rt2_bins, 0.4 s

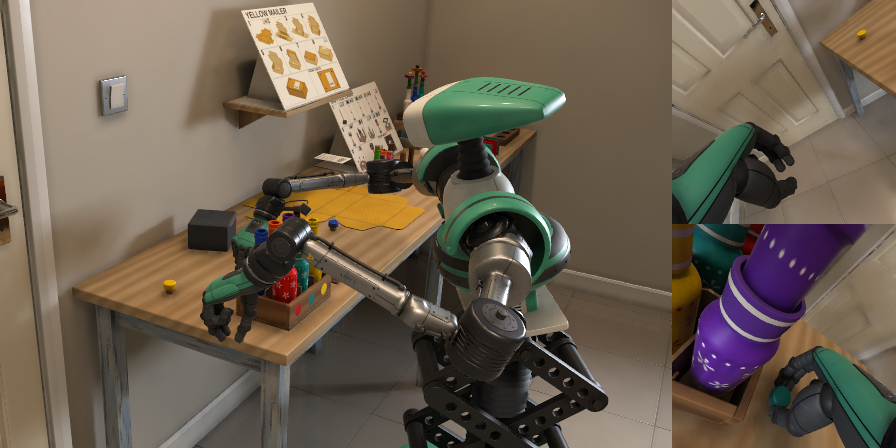R 560 -194 28, 0 1 -100, 57 82 1, 23, tips 15 28 125, 24 65 126, 7 67 125, -10 40 63, -21 39 57. L 552 379 192, 0 1 -100, -93 36 0, 13, tips 15 -33 124, 24 -61 125, 6 -61 125, -10 -40 66, -21 -40 59. Base. Camera 431 1471 822, -4 -93 -36, -100 2 5

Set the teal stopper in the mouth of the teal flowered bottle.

0 128 128 159 128 128 126 233 128 128 127 128 127 128 128 128 128 128 128 124 128 129 126 128 128 128 128 128 128 221 128 128 128 128 128 128 128 128 128 128 128 128 128 128 128 128 128 128
